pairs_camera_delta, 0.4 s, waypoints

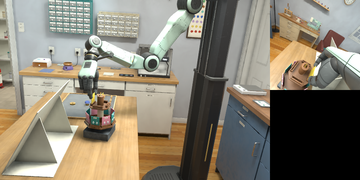R -209 18 1134, 5 95 29, -20 30 -93, 23, tips 19 26 149, 20 84 150, 8 52 87, -14 48 77. Base. Camera 601, 6 -95 -31

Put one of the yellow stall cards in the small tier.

position x=+0 y=+0 z=+0 grip=+2 thumb thumb_x=+0 thumb_y=-2 thumb_z=+0 index index_x=+0 index_y=+1 index_z=+0 middle middle_x=+0 middle_y=+0 middle_z=+0 ring ring_x=+0 ring_y=+0 ring_z=+0 | base forward=+0 left=+0 turn_left=+0.0
